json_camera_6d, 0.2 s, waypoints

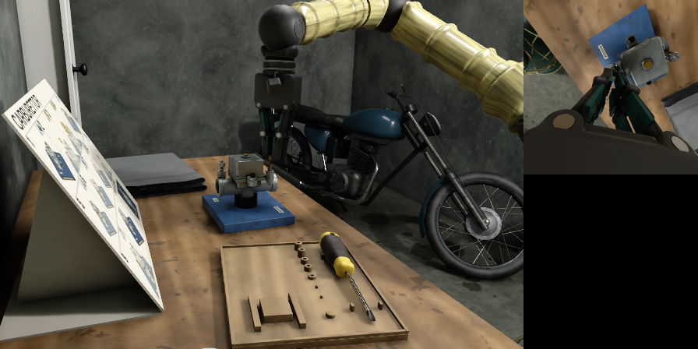R 26 -50 927, -5 98 21, -91 -13 40, 8. Camera 1164, 1 -96 -28
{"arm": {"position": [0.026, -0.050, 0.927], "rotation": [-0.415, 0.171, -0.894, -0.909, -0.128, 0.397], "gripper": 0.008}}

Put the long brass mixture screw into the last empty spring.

{"arm": {"position": [0.026, -0.042, 0.929], "rotation": [-0.415, 0.170, -0.894, -0.909, -0.129, 0.397], "gripper": 0.000}}
